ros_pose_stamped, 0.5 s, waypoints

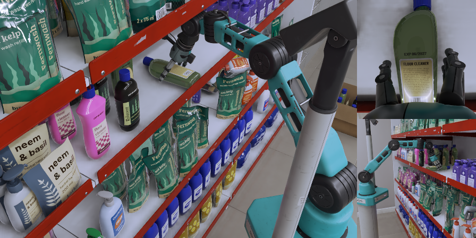R 593 345 432, 29 30 -91, 72 -70 0, 105, tips 0 -60 123, 19 60 124, 0 60 124, -19 60 124. Camera -569 558 1188, 75 -16 -64, -20 -98 0
pose: {position: {x: 0.5929, y: 0.3450, z: 0.4324}, orientation: {x: -0.900, y: -0.381, z: -0.195, w: 0.085}}
gripper: {position: 0.1053}
thumb: {thumb_x: 0.0000, thumb_y: -0.0601, thumb_z: 0.1234}
index: {index_x: 0.0193, index_y: 0.0599, index_z: 0.1242}
middle: {middle_x: 0.0000, middle_y: 0.0599, middle_z: 0.1242}
ring: {ring_x: -0.0193, ring_y: 0.0599, ring_z: 0.1242}

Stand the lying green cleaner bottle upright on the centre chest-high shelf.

pose: {position: {x: 0.5999, y: 0.3530, z: 0.4246}, orientation: {x: -0.909, y: -0.386, z: -0.145, w: 0.061}}
gripper: {position: 0.0998}
thumb: {thumb_x: 0.0000, thumb_y: -0.0584, thumb_z: 0.1221}
index: {index_x: 0.0193, index_y: 0.0568, index_z: 0.1234}
middle: {middle_x: 0.0000, middle_y: 0.0568, middle_z: 0.1234}
ring: {ring_x: -0.0193, ring_y: 0.0568, ring_z: 0.1234}
